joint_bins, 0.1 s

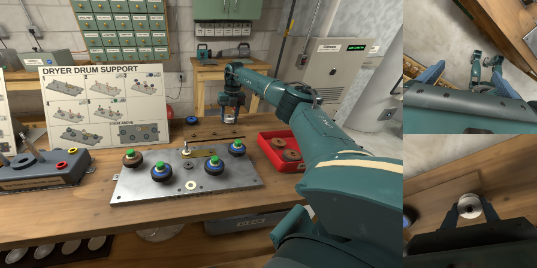R joints 90 53 -84 43 -94 95 -157, 541 -539 29, 0 0 -100, -55 -84 0, 50. L joints -6 132 43 106 141 -104 42, 310 271 302, 0 1 -100, 0 -100 -1, 110. Torso joints 257. Base. Head -37 34. Camera 100 -53 383, 66 -49 -56, -60 -80 0

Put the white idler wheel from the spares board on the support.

134 126 128 125 126 134 127 93 128 128 128 128 128 128 128 255 128 128 128 128 128 128
